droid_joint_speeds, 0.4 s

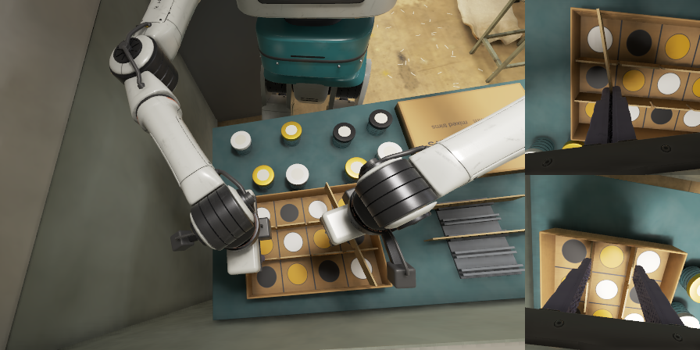R joints 87 5 -86 52 -94 91 -61, 579 -42 889, 0 0 -100, -95 -30 0, 63. L joints 103 28 -109 84 -77 79 -96, 522 144 901, 0 0 -100, 52 -86 0, 2. Torso joints 333. Base. Camera 619 59 1425, -33 -21 -92, -21 97 -14

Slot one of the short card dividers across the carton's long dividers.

[0.00, -0.02, 0.00, -0.02, 0.00, 0.00, 0.00, 0.51, -0.01, -0.05, 0.01, -0.05, 0.01, 0.02, -0.06, 1.00, 0.000, 0.000, 0.000, 0.000]
